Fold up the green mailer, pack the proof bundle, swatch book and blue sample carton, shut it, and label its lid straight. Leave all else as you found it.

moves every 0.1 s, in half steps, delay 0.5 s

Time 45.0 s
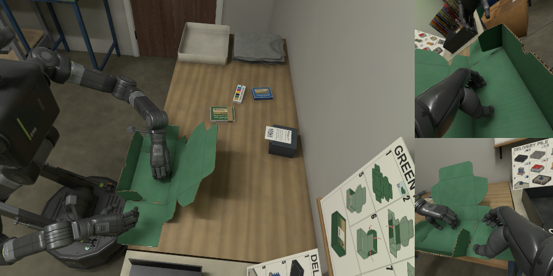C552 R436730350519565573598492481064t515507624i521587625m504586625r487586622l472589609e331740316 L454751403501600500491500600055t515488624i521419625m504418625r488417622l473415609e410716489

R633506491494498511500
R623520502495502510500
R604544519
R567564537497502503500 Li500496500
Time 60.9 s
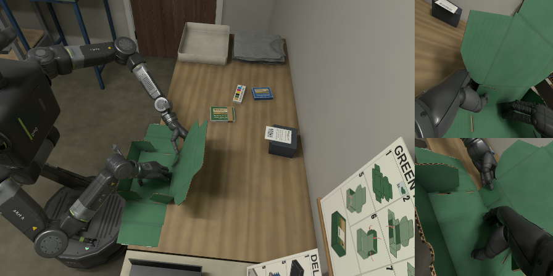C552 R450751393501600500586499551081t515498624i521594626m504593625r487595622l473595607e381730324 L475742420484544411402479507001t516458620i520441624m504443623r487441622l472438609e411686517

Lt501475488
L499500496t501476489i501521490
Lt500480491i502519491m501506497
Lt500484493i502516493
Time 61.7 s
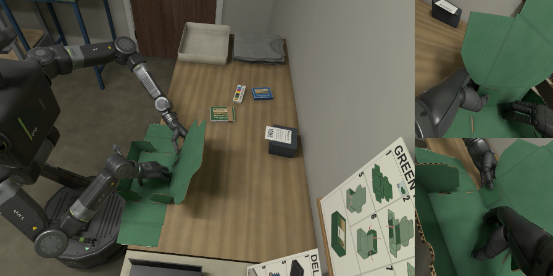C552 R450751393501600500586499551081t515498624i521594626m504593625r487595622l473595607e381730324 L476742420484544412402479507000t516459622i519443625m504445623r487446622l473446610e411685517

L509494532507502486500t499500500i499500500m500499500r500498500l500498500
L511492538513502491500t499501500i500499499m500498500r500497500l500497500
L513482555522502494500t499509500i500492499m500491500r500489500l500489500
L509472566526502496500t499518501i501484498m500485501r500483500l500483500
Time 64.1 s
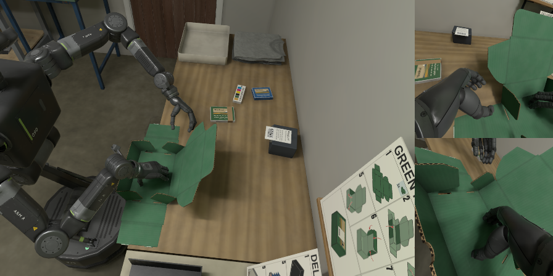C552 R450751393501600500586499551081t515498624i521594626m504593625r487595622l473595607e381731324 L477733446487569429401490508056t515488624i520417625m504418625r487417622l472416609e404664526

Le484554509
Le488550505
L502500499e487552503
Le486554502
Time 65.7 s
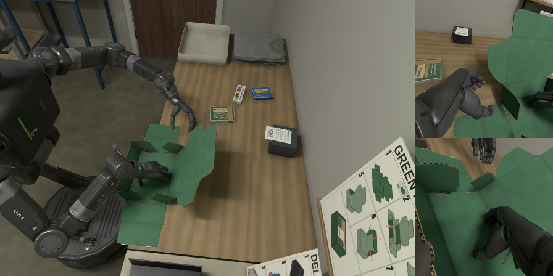C552 R450751393501600500586499551081t515498624i521594626m504593625r487595622l473595607e381730324 L477733446487569429401490508056t515488624i520417625m504418625r487417622l472416609e394700528

Le493564437
Le495562430
Le497556426
hold
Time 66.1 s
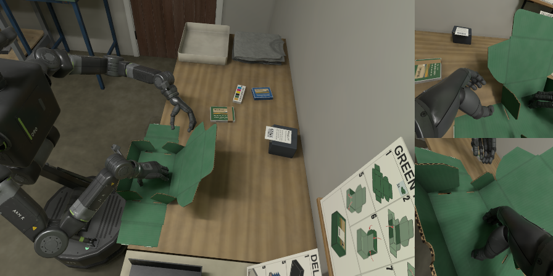C552 R450751393501600500586499551081t515498624i521594626m504593625r487595622l473595607e381730324 L477733446487569429401490508056t515488624i520417625m504418625r487417622l472416609e392712522

hold
hold
R496472495 L453494509500492494500t500498500i501501500m500501500r500501500l500502500e451522516
R496422495500502503500 L405488519501484486500t500494500i501505500m500505500r500505500l500506500
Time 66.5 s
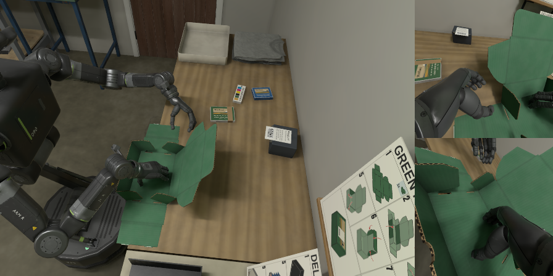C552 R450751393501600500586499551081t515498624i521594626m504593625r487595622l473595607e381730324 L477733446488569429401490507056t515488624i520417625m504418625r487417622l472416609e390725510

R499376498 L368486524501480480500l500506500
R488366505500506497500t500503500i500498500m500497500r500498500l500498501 L363484526503486473500t500495500i500505500m500505500r500505500l500505500
R464400513502522487500t500505501i500499500m500499500r500496500 L370496527507500465500t500501500i500501500m500501500r500504500
R438438520504540478500t500515501i500493501m500497500 L383506530510514454500t501491499i499505500m500502500
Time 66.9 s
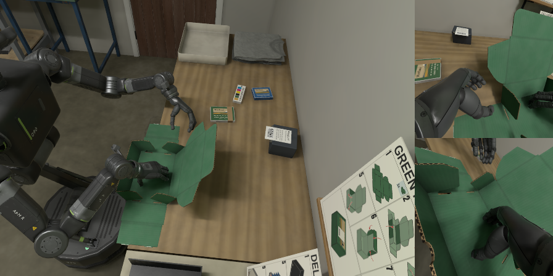C552 R450751393501600500586499551081t515498624i521594626m504593625r487595622l473595607e381730324 L477733446487569429401490507056t515488624i520417625m504418625r487417622l472416609e390729504

R417474529506552471500t500502500i500499500m500499500 L402516527514526449500t500499500i500502500m500502500
R413488531508558469500t500509500i500496500m500497500 L417520524517532446500t500492499i500505500
R414496532508558469500t500493499i500501499m500499500 L432522522517534446500t499502500i500501500e398454544
R420504530508556469500 L437524522515534447500e411450537
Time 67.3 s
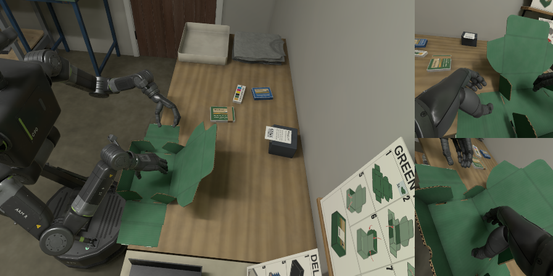C552 R449734393501600500587499550078t515501624i521593626m504593626r487595622l473594607e388724325 L458731450503571429400501497046t515483624i521422625m504423625r487422622l472422609e368736512

R450534522506542476500i500502500 L442524521515532450500i500499500e421464516
R486570512504526486500i500501500 L446526520515528453500e425498475
R518604500500512494500 L452536518514518449500e418536423
R534618497 L459552517510506441500
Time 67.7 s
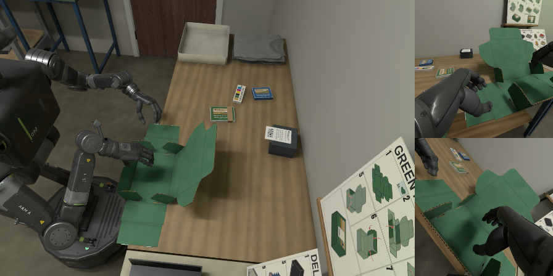C552 R437725398517598501596483523067t515509625i521590626m504591626r487591622l473593608e386729331 L439733456517573434406531510039t515479624i521426625m504425625r487425622l472423609e341733521

R536610496e463512466 L469568516503490439500
R529586496e475506477 L482580513497478442500
R521562497e484502485 L492590507493470446500e471546338
R514546498t500501500e487502491 L498600504491466447500e498534372
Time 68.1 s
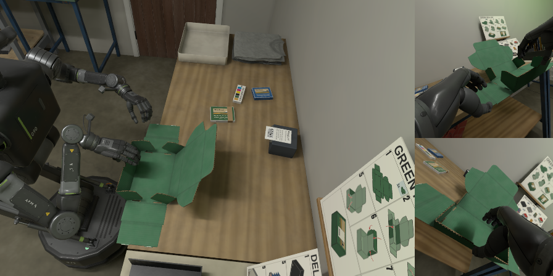C552 R427730402533594498594467494072t515504624i521591625m504590626r487591622l473593608e381736338 L428738461528572437425557532039t515480624i521426625m504425625r487425622l472423609e325726524

R513528497501500507500i500495500m500495500r500495500l500495501 L513602502492472460500e526528417
R511508498503500519500m500495500 L531594499496484477500e553532454
R511502498503500531500t500502500i500499500m500499500r500495500l500495501 L554570495501494492500e566530485
R511500498503500537500t501519499i500493500m500496500 L570538495
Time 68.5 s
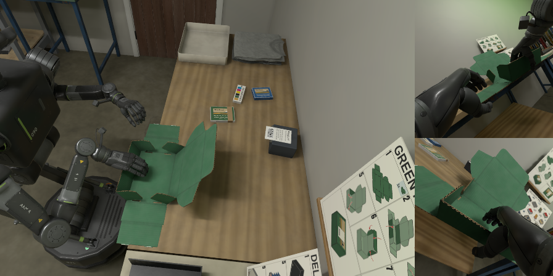C552 R433751402533594497594466493072t515503624i521590625m504590626r487591622l473593608e373739332 L422750465558556441452582530040t515480624i521426625m504425625r487425622l472423609e309740489

R510500496503500540500t502534496i500486500m500493501 L560510496
R510500496501500541500t502535494i500483499m500492500r500499500 L536500498
R509502498501500541500t501519496m500492500r500499500
R509502498501500541500t500515497i500486499m500490500r500493500l500494500
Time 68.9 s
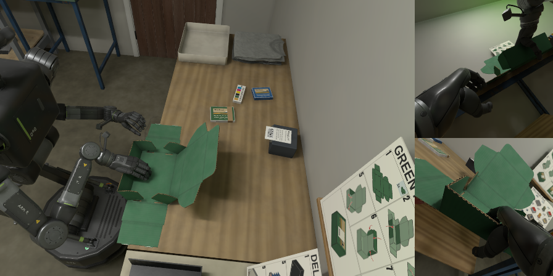C552 R435754402529596498595471492069t515504624i521587625m504589624r487587622l473588609e374738333 L426767465578537449469593519040t515480624i521426625m504425625r487425622l472423609e317746477

R506504498502498536500t500510498i500489499m500494500r500492500l500492500 L502500499
R503508497500498524500t500506499i500492500m500499501
Rt500504499i500493500m500503500
Rt500502500i500495501m500503501
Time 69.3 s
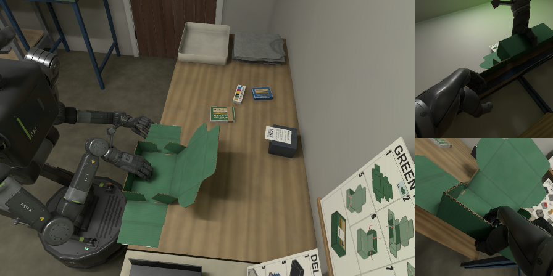C552 R436752402512599500599488492052t516519624i521585625m504586624r487585622l473586609e378736335 L435770465578537450469593520040t515480624i521426625m504425625r487425622l472423609e323748478

Rt500501500
Rt499500500i500496501m500502501 L506490500498504501500
Ri500497500 L515460505498516507500
Rt500499500 L526426509496530511500t500502500i500498500m500498500r500499499l500498500
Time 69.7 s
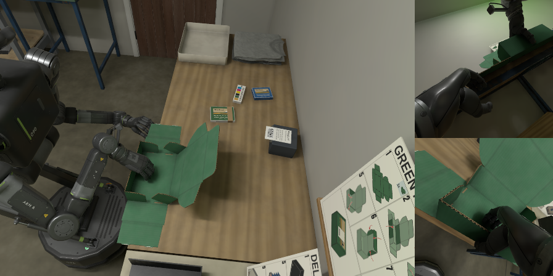C552 R437750402496600501600505492049t516517624i521584625m504577624r487578622l473579609e382735339 L435770465578537450469593520040t515480624i521426625m504425625r487425622l472423609e323748478

L532404507497542515500e538480620
L534400494500548518500t500504500i500497500m500496500r500497500l500497500e556472632
Ri500497500 L534400481504550520500t500504500i500496500m499495500r500496500l500497500e574462629
L533404468507552520500m500495500e594458615
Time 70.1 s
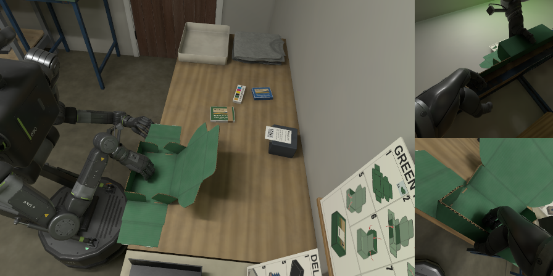C552 R437750402495600501600505492052t515515625i521584625m504580625r487577622l473579609e383735339 L435770465578537449469593520040t515480624i521426625m504425625r487425622l472423609e323748478

L537410455510556518500e618452596
L542420445516558515500t501503500i500496500m500498500r500497500l500497500
Rt500499500 L547430435523558509500i500495500
L547442433528556502500t500503500i500494500m500499500r500497500l500497500
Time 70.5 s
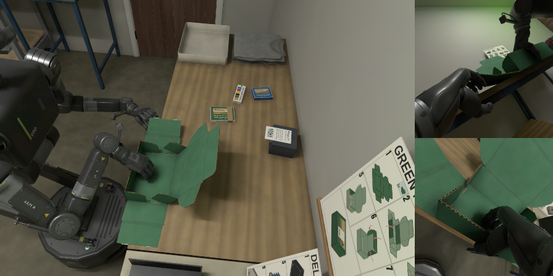C552 R437750402494600501599506492053t515514624i521584625m504580625r487577622l473579609e383735339 L440753464557544430466590528045t514483624i521423625m504423625r487423622l472420609e334743503

L544452428529548494500t500503500i500494500m500498500r500498500l500498500
L537458423529542488500i500494499m500498500r500498500l500498500
L526464417527532479500t500503500i500493499m500497500r500497500l500497500
L517472416527526474500i500494500
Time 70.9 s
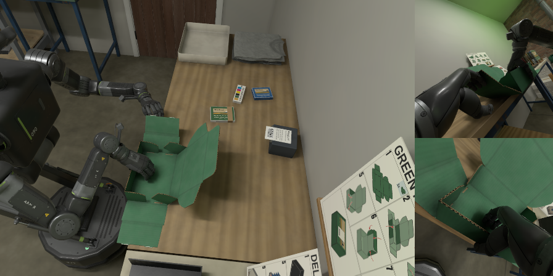C552 R437750402494600501599506492053t515514624i521584625m504580625r487577622l473579609e383735339 L444739457528553420469584544050t515486624i521422625m504419625r487420621l472418609e351736516

L511488421529518475500
L511502430530510479500
L517518443531504487500
L523526456528502492500i500498500
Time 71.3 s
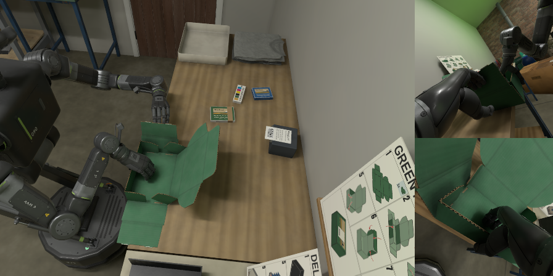C552 R437750402494600501599506492054t515513624i521584625m504579625r487577622l473579609e383735339 L452729443502569427491573568058t515489624i521416625m504417625r487416621l472414609e382727515

L525528471526500496500
L521526482521500497500i499501500
L513518491516498497500i499502500
L507510496i499503501
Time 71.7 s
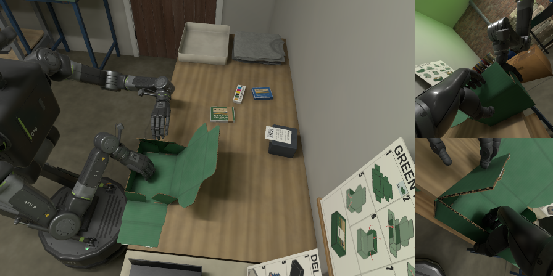C552 R437750402494600501599506492054t515513624i521584625m504579625r487577622l473579609e383735339 L454728429506580441509559580062t515491624i521413625m504415625r487414621l472412609e392724509

Li500504501
Li500505501
Li500506500m500501501
Li499507500
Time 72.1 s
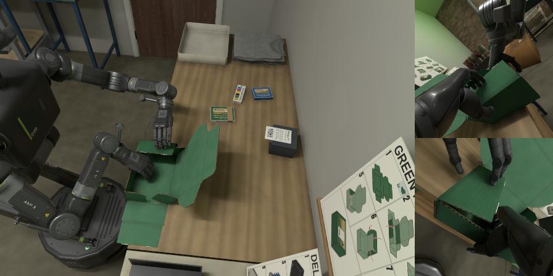C552 R437750402494600501599506492054t515513624i521584625m504579625r487577622l473579609e383735339 L458732425508587452512547588064t515491624i521410625m504415625r487414621l472412609e397721506

Li499508500
R497518500498502491500 Li499508500m499500501
R497526500495504467500 Li499508500
R487498503495502451500 Li500508500
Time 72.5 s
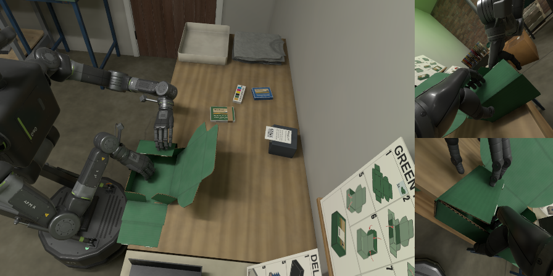C552 R437750402494600501599506492054t515513624i521584625m504580625r487577622l473579609e383735339 L458733425509589454512545589064t515491624i521410626m504414625r487414621l472412609e398721506

R473448505495500451500e488504484 Li500508500
R464398513495500454500t500497500i500503501m500506501r500509500l500509500e515492505
R457374521495500454500t500499500i500500501m500501500r500505500l500508500e534486527 Li500509500m500499500
R467400550488504455500t500498500i500501500m500502500r500505500l500505500e538492568
R485442587477510459500e523506618
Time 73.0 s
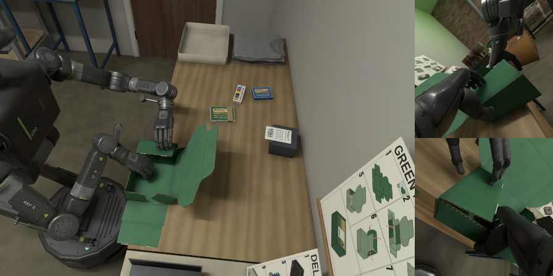C552 R437751402503600500599497490053t515513624i520582625m504578624r487577622l473579609e381736338 L459733425509588454512545589062t515491624i521412625m504415625r487414621l472412609e398721506

R501486599473514468500e497518635 Li499509500
R505514583476512478500e482518605 Li500507500
R505526546485508489500e480514554
R505528515e480512517 Lm500501500
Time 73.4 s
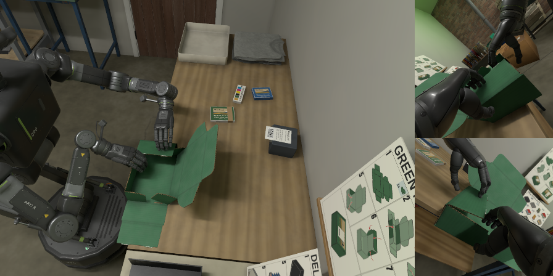C552 R432734405538592496592462491057t515511624i521583626m504583626r487583622l473586609e383735341 L459733425509588454512545589062t515491624i521413625m504415626r487414621l472412609e398721506

R503520497499500498500e482512500 L493490522500494506500t500505501i500501500m500496500r500496500l500497499e488492526
R502512496 L487472561496486511500t500501501i500504500m500501500r500501500l501499500
R500502497500500500500 L484466583497476524500t500505500i500497500m500495500r500495500l500496499
Rm500499500 L486476570496472538500t500508500i500487500m500491500r500491500l500493498
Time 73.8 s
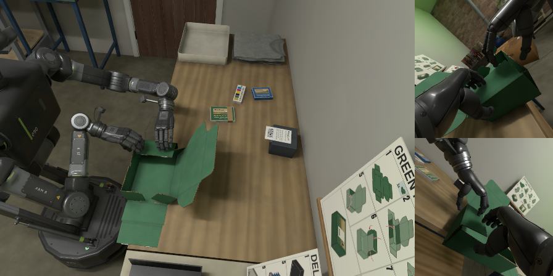C552 R432731419553583480583445491058t515511624i521583625m504584626r487583622l473586610e382737358 L459733425508589455511544589061t515491624i521416625m504414626r487414621l472412609e398721506

R499500498 L491496545499470551500t500511500i500484500m500488500r500488500l500491497
L495508528499470557500t500508500i500488500
L497512521500470558500
Rm501497500 L497514518500470558500
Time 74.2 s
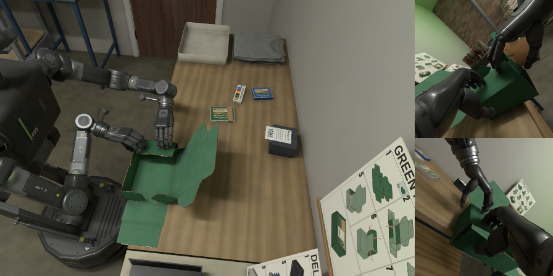C552 R433735421555581477581442492058t515511624i521583625m504584625r487583622l473586610e380739360 L458731432507589454504546589063t515494625i521419626m504413626r487413621l472410609e394719513

L499516517500470555500
L499516514499468554500
L502518509498464552500
Rm500496499 L503518503496462551500
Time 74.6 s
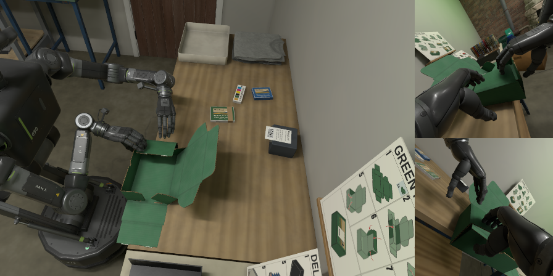C552 R433735421555581477581443492059t515511624i521583625m504585625r487583622l473586610e379739360 L455730440488587453473543586088t515504625i521402626m504402626r487401622l473403606e391717518

L506520498495458546500e482500516
L506522492494456542500e478500517
L512522487496452541500
Rm500496500 L518522481494450539500
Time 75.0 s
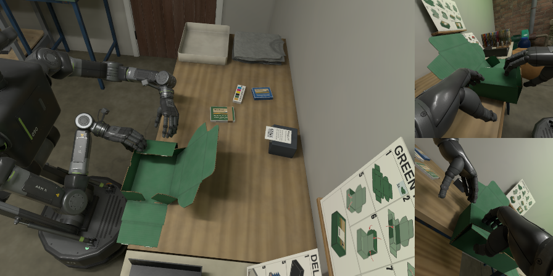C552 R433735421555581477581443492059t515511624i521583625m504585625r487583622l473586610e379739360 L455733443467579448443528577088t515505625i521402626m504401626r487401621l473403606e390717520

Rm500496500 L544520481496458532500
L579514482497472521500
L602506478496486511500
Rm500496500 L600506469492494507500
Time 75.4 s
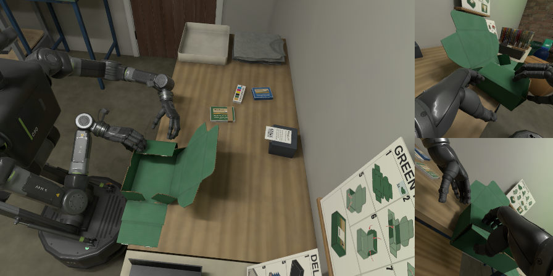C552 R433735421555581477581443492058t515511624i521583625m504584625r487583622l473586610e379739360 L456736443461567437421511561088t515505625i521402626m504401626r487401621l473403606e387717522

L570508458487498506500
L529508448481498506500
Rm501496500 L502506456483498504500
L494502471489498502500
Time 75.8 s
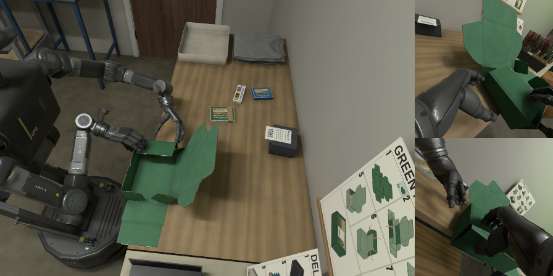C552 R433735421555581477581443492058t515511624i521583625m504584625r487583622l473586610e379739360 L463739440466558426408495538088t515505625i521402626m504401626r487401621l473403606e388718520

hold
hold
hold
hold
